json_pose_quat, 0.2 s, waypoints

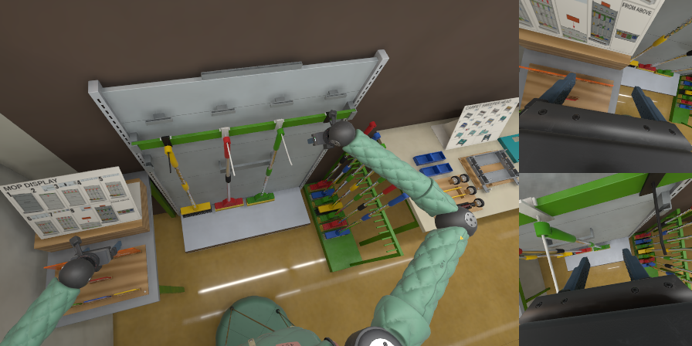R 804 -419 435, 44 -2 -90, -5 -100 0, 60. L 622 503 291, 51 -2 -86, -5 -100 0, 102. Base. Camera 339 67 1355, 37 -20 -91, -28 -95 9
{"right": {"position": [0.804, -0.419, 0.435], "rotation": [0.005, 0.974, -0.022, 0.223], "gripper": 0.060}, "left": {"position": [0.622, 0.503, 0.291], "rotation": [0.005, 0.965, -0.023, 0.262], "gripper": 0.102}, "base": [0.000, 0.000, 0.000]}

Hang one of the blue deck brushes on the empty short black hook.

{"right": {"position": [0.747, -0.506, 0.435], "rotation": [0.006, 0.975, -0.022, 0.221]}, "left": {"position": [0.622, 0.504, 0.291], "rotation": [0.004, 0.964, -0.025, 0.266]}}
